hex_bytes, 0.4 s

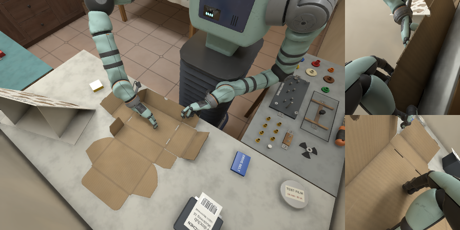R -128 671 356, 1 100 -2, 76 -2 -64, 81, tips 12 -9 103, 17 89 104, 2 89 104. L 59 653 349, -43 80 -41, 79 55 25, 32, tips 13 -9 91, 13 -70 92, 5 -38 56. Base. Camera 684, -2 87 49, 100 2 0

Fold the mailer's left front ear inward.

7FB7FF8038008008000008008008008008008008008008007E87DB78683F7EC8129A58008008008008008008017FA83B800800800
